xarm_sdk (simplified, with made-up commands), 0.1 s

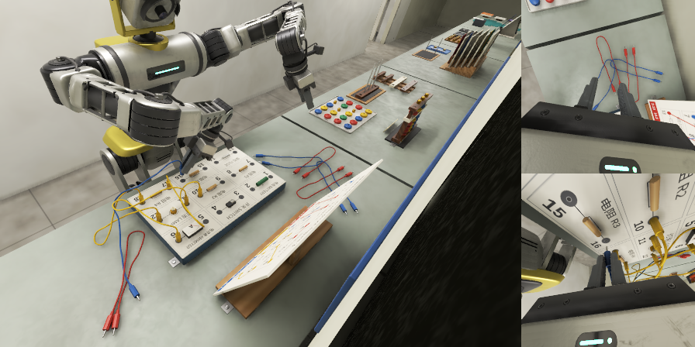R 219 -47 886, -16 -55 -82, 96 -28 1, 11. L 379 329 1060, 24 41 -88, 86 -50 0, 37. Base. Camera 779 -411 1470, -44 60 -67, 74 66 11
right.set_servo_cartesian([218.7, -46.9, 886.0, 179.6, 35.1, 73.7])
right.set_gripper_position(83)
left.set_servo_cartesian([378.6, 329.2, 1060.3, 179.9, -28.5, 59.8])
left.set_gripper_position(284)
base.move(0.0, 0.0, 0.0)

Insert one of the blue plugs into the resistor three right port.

right.set_servo_cartesian([219.4, -47.6, 880.0, 180.1, 35.0, 74.4])
right.set_gripper_position(0)
left.set_servo_cartesian([378.5, 329.2, 1060.1, 179.9, -28.5, 59.8])
base.move(0.1, 0.1, 0.0)
